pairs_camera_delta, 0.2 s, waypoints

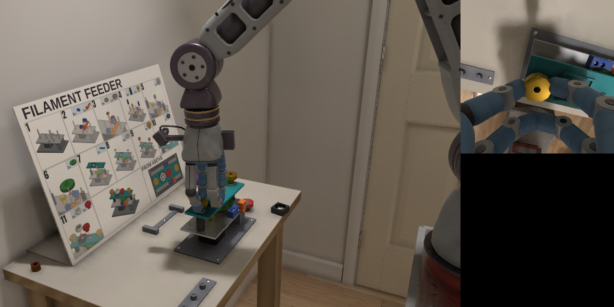R -39 87 807, 6 93 37, 16 -37 91, 18, tips 18 -17 145, 18 18 145, -18 4 139, -18 -4 140. Base. Camera 495, -1 -93 -37

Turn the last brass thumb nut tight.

position x=+0 y=-2 z=-1 rotation rx=-0.2 ry=+1.6 rz=+0.7 grip=-15 thumb thumb_x=+1 thumb_y=+44 thumb_z=-33 index index_x=+0 index_y=-57 index_z=-53 middle middle_x=+0 middle_y=-42 middle_z=-39 ring ring_x=+0 ring_y=+42 ring_z=-39 | base forward=+0 left=+0 turn_left=+0.0
